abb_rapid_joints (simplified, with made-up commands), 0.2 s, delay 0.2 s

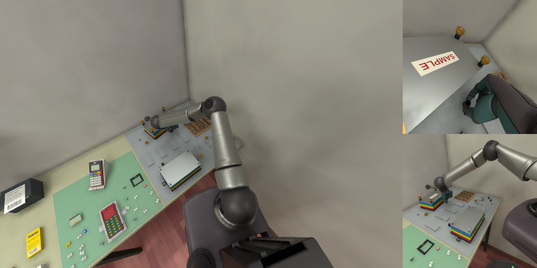R joints 6 76 54 76 76 -70 -67, 659 165 882, 0 0 -100, 79 -61 0, 2, tips 15 35 124, 16 59 125, 6 44 69, -10 40 61, -21 39 55. Torso joints 760. Base. Camera 15 133 1638, 58 -17 -80, -28 -96 0
MoveAbsJ [6.3,75.6,54.1,76.0,76.3,-70.0,-67.2], v10, fine, tool0;
g_MoveTo 1.5;
Set_thumb [15.0,34.8,124.3];
Set_index [15.9,58.9,124.9];
Set_middle [6.5,43.8,69.1];
Set_ring [-9.7,39.9,61.0];
Set_little [-20.6,39.5,55.4];
Set_torso [760.0];
Set_base [0.0,0.0,0.0];

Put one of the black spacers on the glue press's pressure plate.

MoveAbsJ [6.8,66.7,58.9,95.7,79.5,-78.1,-53.8], v400, fine, tool0;
g_MoveTo 0.0;
Set_thumb [17.0,47.9,120.2];
Set_index [17.7,48.2,121.3];
Set_middle [6.5,43.9,65.7];
Set_ring [-9.7,40.4,57.5];
Set_little [-20.9,40.0,53.1];
